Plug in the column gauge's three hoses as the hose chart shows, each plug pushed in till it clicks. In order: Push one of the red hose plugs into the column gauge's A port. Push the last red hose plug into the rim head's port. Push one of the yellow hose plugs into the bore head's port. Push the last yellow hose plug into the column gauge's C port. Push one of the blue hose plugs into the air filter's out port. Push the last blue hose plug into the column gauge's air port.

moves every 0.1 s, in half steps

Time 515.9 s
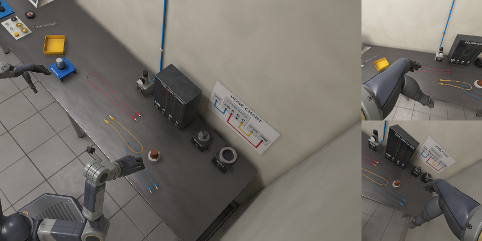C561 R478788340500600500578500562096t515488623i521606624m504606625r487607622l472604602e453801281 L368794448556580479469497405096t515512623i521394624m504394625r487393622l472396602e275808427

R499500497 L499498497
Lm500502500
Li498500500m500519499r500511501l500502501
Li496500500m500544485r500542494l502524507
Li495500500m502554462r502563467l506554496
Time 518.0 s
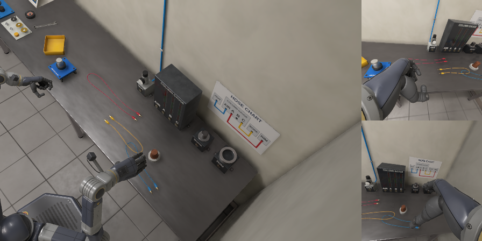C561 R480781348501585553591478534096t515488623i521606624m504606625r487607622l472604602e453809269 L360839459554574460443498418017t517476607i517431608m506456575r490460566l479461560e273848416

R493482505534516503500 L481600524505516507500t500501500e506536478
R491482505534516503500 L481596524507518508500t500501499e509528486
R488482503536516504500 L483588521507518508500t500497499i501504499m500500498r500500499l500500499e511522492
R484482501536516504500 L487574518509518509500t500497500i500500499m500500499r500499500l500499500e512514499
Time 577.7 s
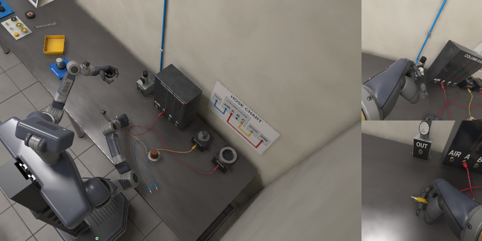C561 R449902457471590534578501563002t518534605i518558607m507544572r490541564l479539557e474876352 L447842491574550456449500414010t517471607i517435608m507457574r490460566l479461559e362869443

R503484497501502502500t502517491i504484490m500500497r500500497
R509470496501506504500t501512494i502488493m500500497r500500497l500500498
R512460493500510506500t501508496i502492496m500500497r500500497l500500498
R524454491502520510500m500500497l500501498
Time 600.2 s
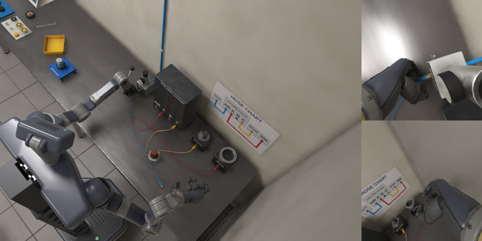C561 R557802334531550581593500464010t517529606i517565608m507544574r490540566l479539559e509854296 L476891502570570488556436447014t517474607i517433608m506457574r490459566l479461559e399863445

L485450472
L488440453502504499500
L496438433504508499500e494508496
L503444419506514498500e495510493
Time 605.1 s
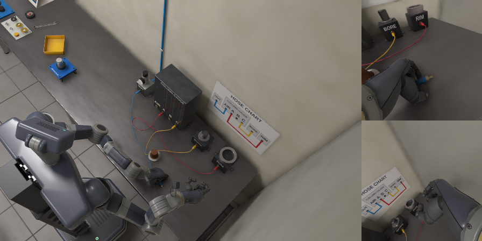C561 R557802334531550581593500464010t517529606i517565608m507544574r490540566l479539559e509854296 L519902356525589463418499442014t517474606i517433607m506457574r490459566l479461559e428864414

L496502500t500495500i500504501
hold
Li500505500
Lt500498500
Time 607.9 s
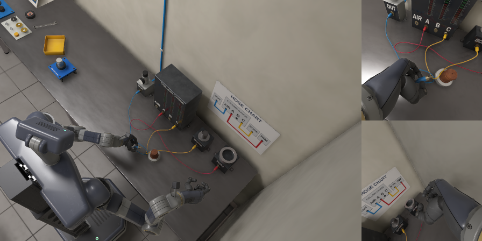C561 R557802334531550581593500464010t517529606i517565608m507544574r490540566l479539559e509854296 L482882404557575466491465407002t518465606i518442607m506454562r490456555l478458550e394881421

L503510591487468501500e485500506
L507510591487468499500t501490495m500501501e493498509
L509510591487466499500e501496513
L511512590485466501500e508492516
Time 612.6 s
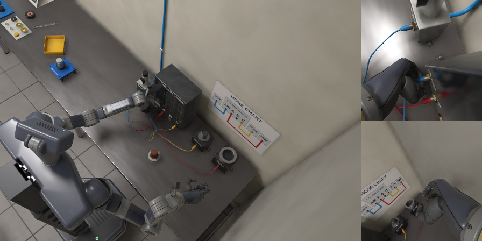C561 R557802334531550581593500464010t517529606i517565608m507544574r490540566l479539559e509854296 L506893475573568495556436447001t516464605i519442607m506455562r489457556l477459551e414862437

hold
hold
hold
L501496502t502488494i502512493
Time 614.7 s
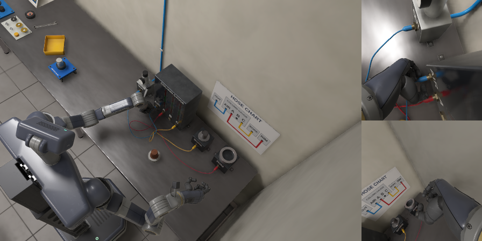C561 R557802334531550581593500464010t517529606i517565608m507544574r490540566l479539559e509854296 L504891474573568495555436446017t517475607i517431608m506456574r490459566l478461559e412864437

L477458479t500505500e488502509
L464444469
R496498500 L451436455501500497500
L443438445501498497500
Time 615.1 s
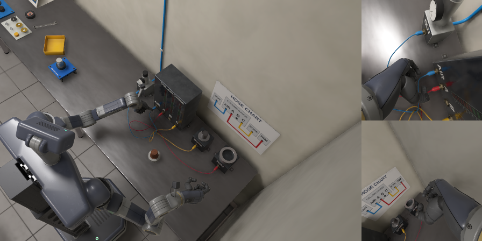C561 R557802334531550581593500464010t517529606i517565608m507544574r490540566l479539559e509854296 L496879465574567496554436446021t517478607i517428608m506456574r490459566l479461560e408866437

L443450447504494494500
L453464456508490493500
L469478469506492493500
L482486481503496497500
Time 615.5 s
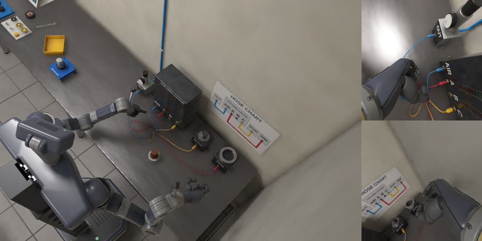C561 R557802334531550581593500464010t517529606i517565608m507544574r490540566l479539559e509854296 L488872457577563503555436446021t517478607i517428608m506456574r490459566l479461560e404871434

L489494494
L495498498
hold
hold
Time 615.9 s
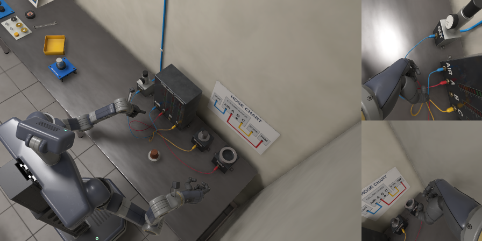C561 R557802334531550581593500464010t517529606i517565608m507544574r490540566l479539559e509854296 L487872457577563503555436446021t517478607i517428608m506456574r490459566l479461560e404871433

hold
hold
hold
hold
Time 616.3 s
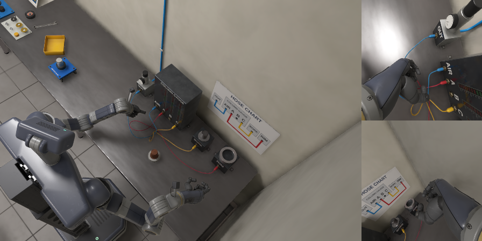C561 R557802334531550581593500464010t517529606i517565608m507544574r490540566l479539559e509854296 L487872457577563503555436446021t517478607i517428608m506456574r490459566l479461560e404871433

done
